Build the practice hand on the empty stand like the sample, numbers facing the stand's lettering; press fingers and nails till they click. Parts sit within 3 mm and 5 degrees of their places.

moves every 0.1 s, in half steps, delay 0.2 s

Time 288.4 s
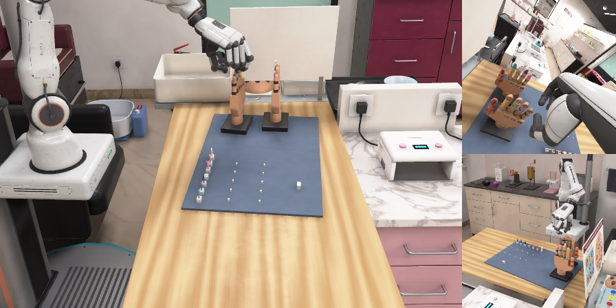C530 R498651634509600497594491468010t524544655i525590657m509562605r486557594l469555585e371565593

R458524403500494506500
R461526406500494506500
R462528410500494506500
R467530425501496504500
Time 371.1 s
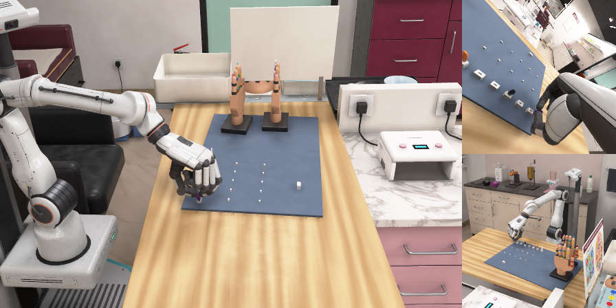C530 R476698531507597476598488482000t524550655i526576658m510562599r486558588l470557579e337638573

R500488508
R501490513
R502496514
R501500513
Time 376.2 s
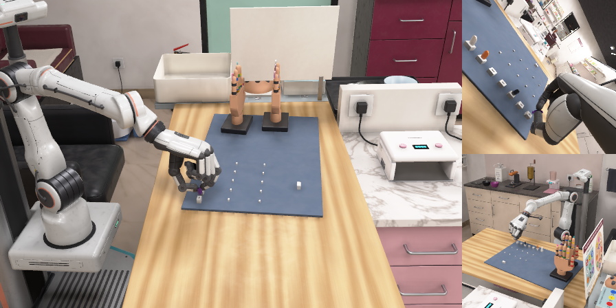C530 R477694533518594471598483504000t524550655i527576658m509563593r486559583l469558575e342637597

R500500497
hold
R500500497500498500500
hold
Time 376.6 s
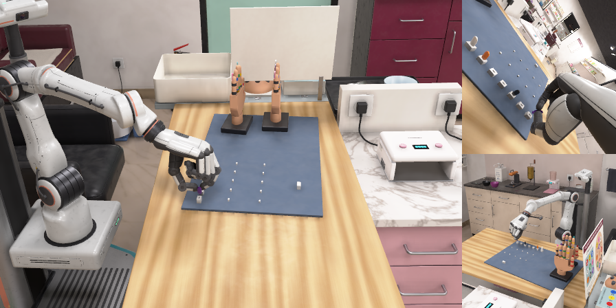C530 R477694534518594470598483504000t524550655i527576658m509563593r486559583l469558575e343636599

hold
hold
R499500501499492499500
R497500500499482496500
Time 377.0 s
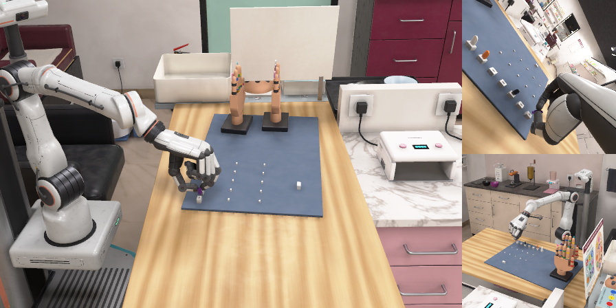C530 R477694533518594470598483505000t524550655i527576658m509563593r486559583l469558575e343636599

R496500498497476494500
R496500498499470493500
R497500500498468491500
R496500498498466491500
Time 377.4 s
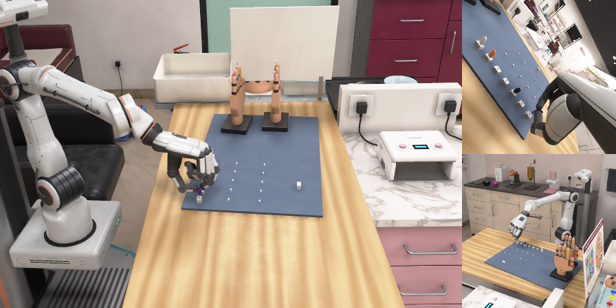C530 R476694533523593471597481516000t524550655i527576658m509563593r486559583l469558575e344636600

R496500498498466491500
R497500497498466491500
R496502498499466493500
R496502498499466493500
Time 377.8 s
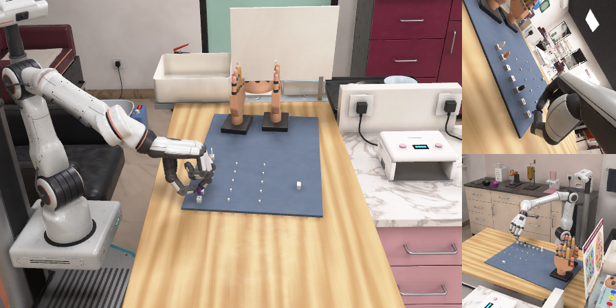C530 R476694533536590476588475540000t524550655i527576658m509563593r486559583l469558575e348636599

R497502497498464491500
R497504497497464494500
R497504497497466494500
R496504498499468493500
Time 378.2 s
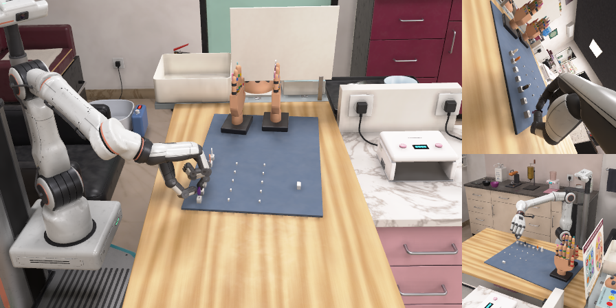C530 R476694534547587485573471562000t524550655i527576658m509563593r486559583l469558575e355635595

R496504498499472496500
R499504499500478497500
R499504499499486499500
R499502499500494500500
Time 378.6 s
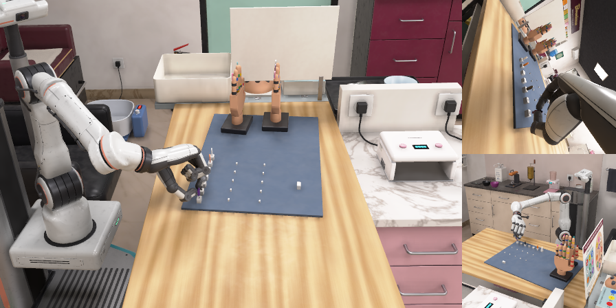C530 R476695534554584495554470578000t524550655i527576658m509563593r486559583l469558575e361634587

hold
R499500501
hold
hold
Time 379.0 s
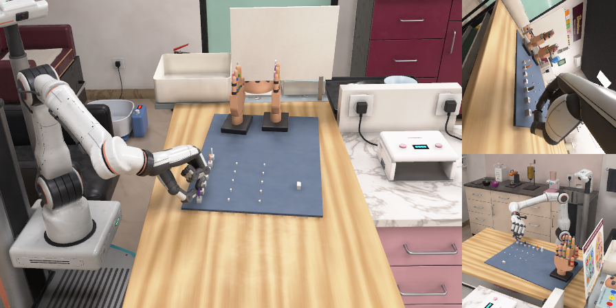C530 R476695534555583498549469582000t524550655i527576658m509563593r486559583l469558575e363634585

hold
R501502501
R503506503
R503506503
R500504503
R499504501
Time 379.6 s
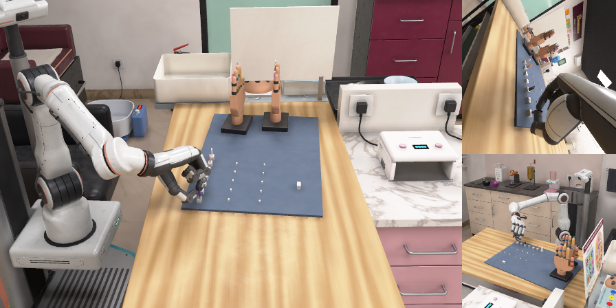C530 R476696534555583498549469581000t524550655i527576658m509563593r486559583l469558575e363634585

hold
R500504500
R500502500
hold
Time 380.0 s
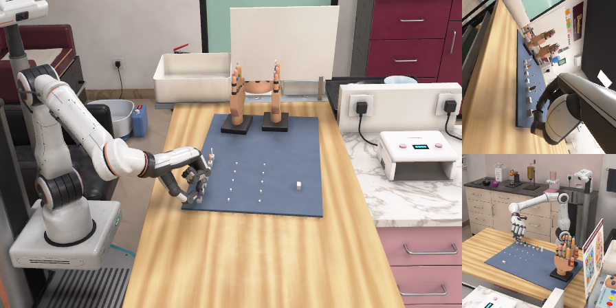C530 R476697534555583498549469581000t524550655i527576658m509563593r486559583l469558575e363634585

hold
hold
R499502499
hold
R500504500496500501500
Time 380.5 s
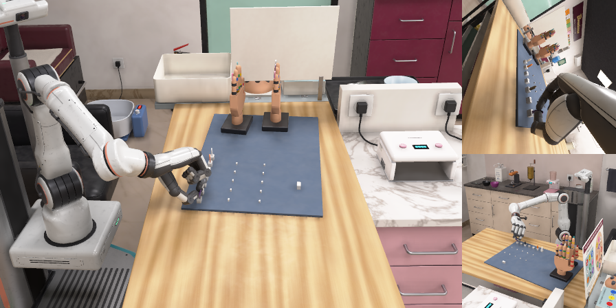C530 R476697534555583498549469581000t524550655i527576658m509563593r486559583l469558575e363634585

R500504503489500502500
R500502506483500502500
R498498507482500500500t500503499m500500501l501500501
R497500505483500502500i500497498
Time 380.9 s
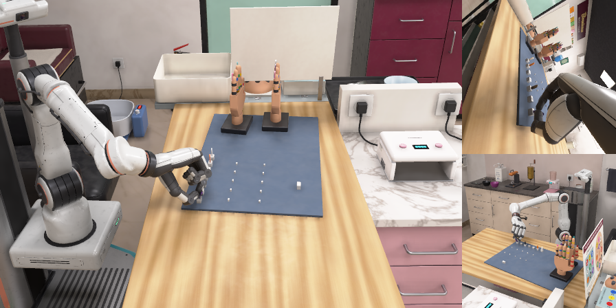C530 R477698534554584494549474583000t525553654i527574657m509563593r486559583l469558575e363634585

R498500504490500501500t500502500i500497498
hold
Ri500498499
hold
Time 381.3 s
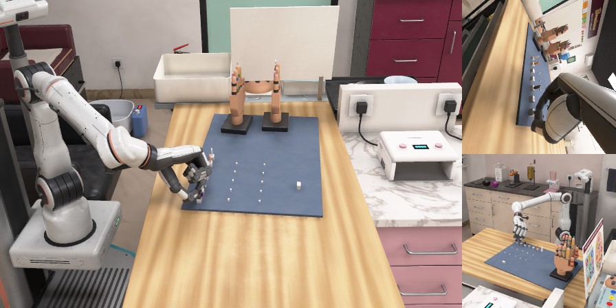C530 R476698535553583485550483585000t525554654i527572656m509563594r486559584l469558576e360634589

Rt500502499
hold
hold
hold
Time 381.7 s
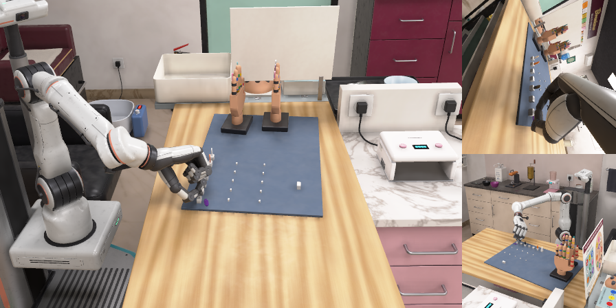C530 R476698535553583485550483585000t525555654i527573656m509563594r486559584l469558576e360634589

Rt500502500
Rt500501500i500499499m500500501r500500501
Rm500500502l501500501
R500496500t500499502i500501501r500500502
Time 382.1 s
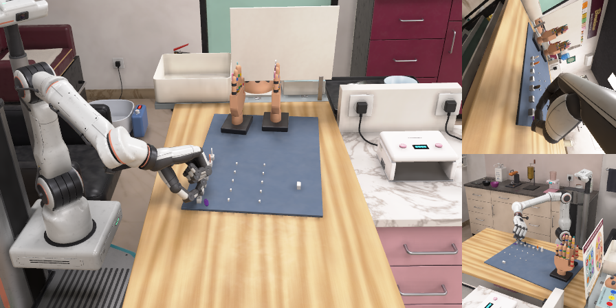C530 R476698535554583486550483585000t525555654i527573656m510563594r486559584l470558576e360634589

R500488500t500488512i497514511m499499504r500499503l500499502
R500480500499502501500t495472520i495530518m499499508r499501505l500499502
R499478501500506503500t498468518i496533516m500500507r499501505l500499502
R499480501503512506500t499478509i498523508m500500506r500500503l500500502
R500484500504518510500t500491502i499512503r500499502l500500502
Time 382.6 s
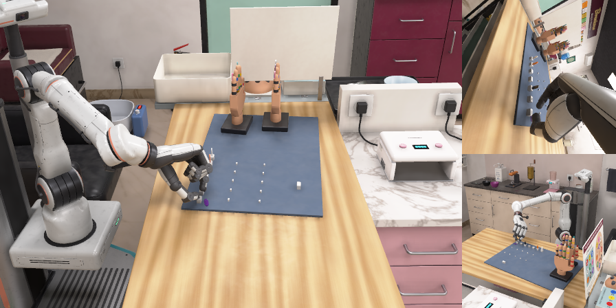C530 R477696535553583485550483585013t523541667i523590669m509561599r486559588l469557578e359634589

R501486501504524513500t499497500m500500502r500499502l501500502
R500486503505528514500r500499502l501500502
R497486500506532513500l501500502
R497486500508534515500r500499501l500500502
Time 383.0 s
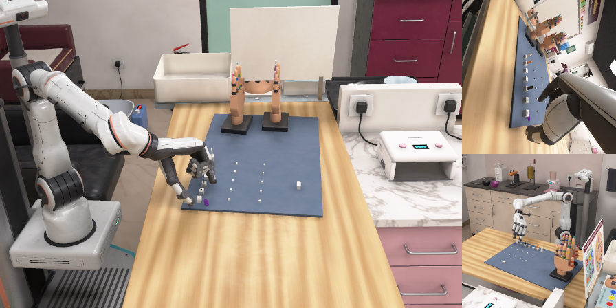C530 R476693535545587481562485577047t521519676i521614678m509561605r486559592l469556581e357634591

R497488500509532513500r500499501
R497488497509532513500l501499502
R495490497511532512500l501499501
R495492497511534512500
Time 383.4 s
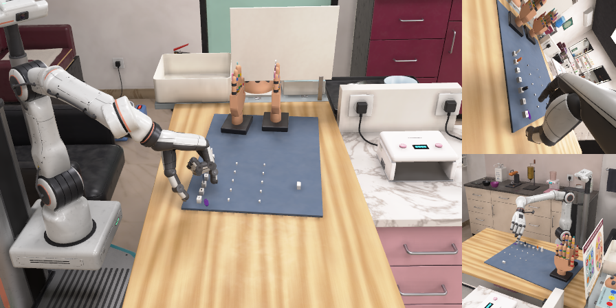C530 R475690534529593478580489559048t521518676i521615678m509562606r486557593l469556583e355635594

R495492497512534511500
R495494497512532511500
R493498495515532511500
R493500493516532509500
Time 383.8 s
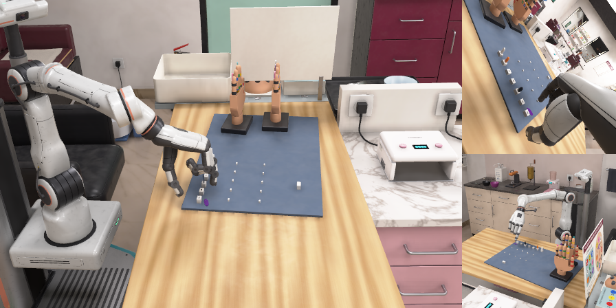C530 R473689534515597481593493535048t521518676i521615678m509562606r486557594l470555584e354635594

R493500493515532508500
R492502494514530506500
R493506495512526505500
R495508497510522505500
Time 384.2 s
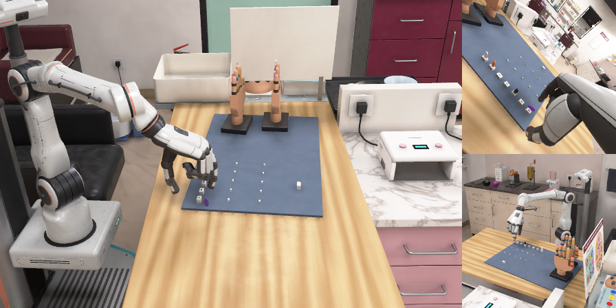C530 R471689533504599491599497511048t521518676i521615678m509562606r486557594l470555584e354635593

R496508498507516502500
R497510500503508500500
R497510500500504500500
hold
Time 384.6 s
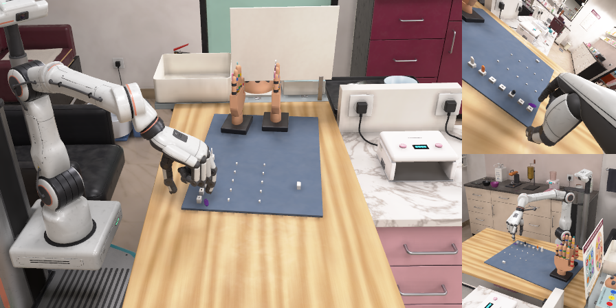C530 R470691532501600499600499494048t521518676i521615678m509562606r486557594l470555584e354635593

R500500500500500500500
R500500500
hold
hold
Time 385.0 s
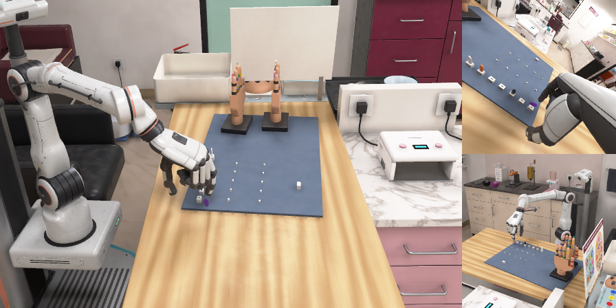C530 R470692532501600499600499492048t521518676i521615678m509562606r486557594l470555584e354635594

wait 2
R497508503501500501500
R494518503501500504500
R496522501
R496520501500500503500
R497516503
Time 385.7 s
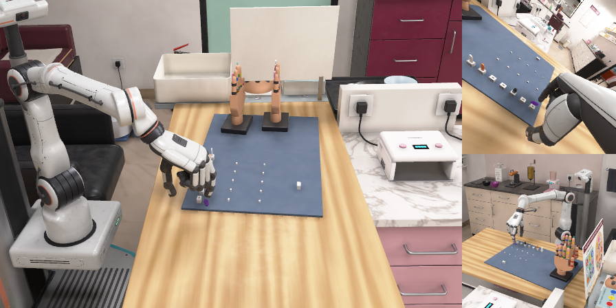C530 R469694533499600500600501492048t521518676i521615678m509562606r486557594l470555584e354635593

R499514501
R500510500
R500506497
R501504499
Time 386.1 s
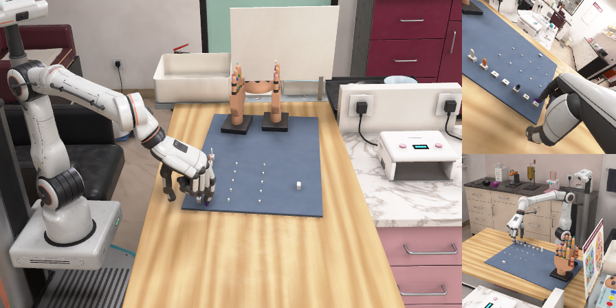C530 R469698533498600500600502492048t521518676i521615678m509562606r486557594l470555584e354635593

R504504499
R510504496i500501500
R517504495
R522504494
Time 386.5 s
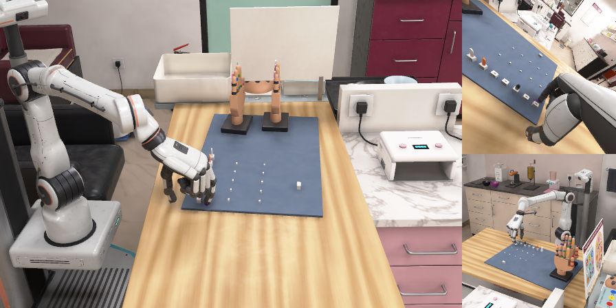C530 R469699533498600500600502492048t521518676i521613678m509562606r486557594l470555584e354635593

R524504494i500505501
R524504494i500506501
R526504493i500507501
R524504494
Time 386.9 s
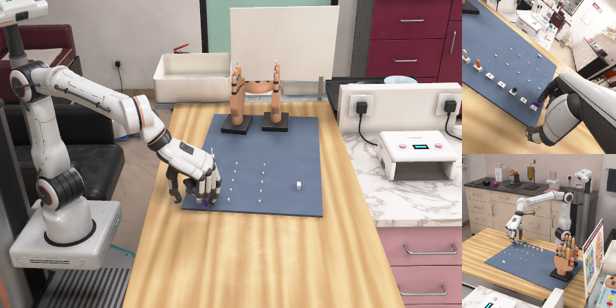C530 R473699532498600500600502492046t521518676i522611678m509562606r486557594l470555584e357634591

R524504494i499508500
R520504495
R514504495i499508500
R509504498
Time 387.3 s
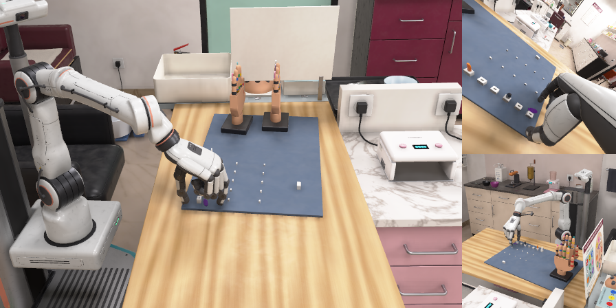C530 R479699531498600500600502492047t521518676i522613678m509562606r486557594l470555584e361634588

R504502499
R501498499
R501490499
R502480496i500500499
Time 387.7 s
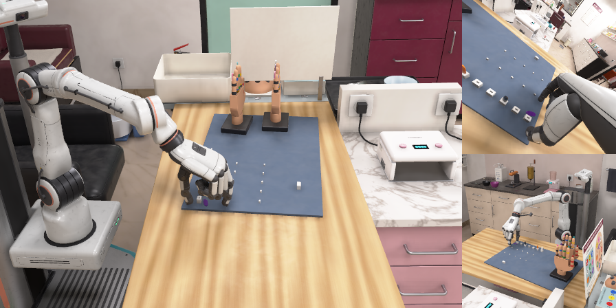C530 R481699530498600500600502492049t521518676i521617678m509562606r486557594l470555584e363634587

R500474492i500496499
R499482493i500495500
R500492497
hold
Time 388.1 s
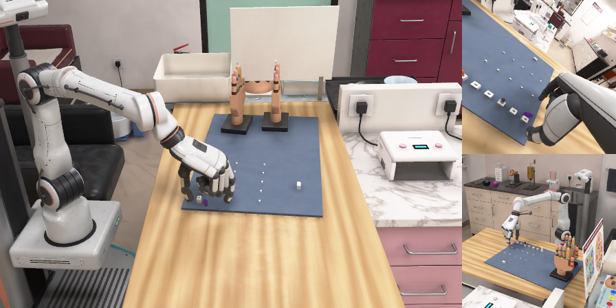C530 R481695529498600500600502492050t521518676i521618678m509562606r486557594l470555584e364634586

hold
hold
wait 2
R480500505
R461502511
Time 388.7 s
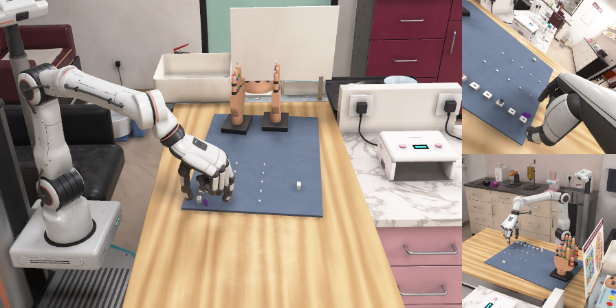C530 R481694529498600500600502492049t521518676i521615678m509562606r486557594l470555584e364634586

R451502514500500503500
R450504516
R457508512
R470510508
